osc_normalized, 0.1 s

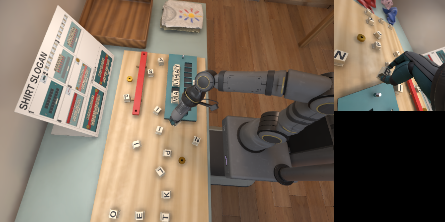R 431 -7 76, 0 0 -100, 74 67 0, 10, tips 13 23 105, 13 55 105, 6 37 57. Base. Camera 500 223 739, -4 -38 -93, -100 -7 7

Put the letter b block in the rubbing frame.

[0.007, -0.138, 0.041, 0.000, 0.012, -0.147, 1.00, 0.000, 0.000, 0.000, 0.000, 0.000, 0.000, 0.000, 0.000, 0.000, 0.000, 0.000, 0.000]
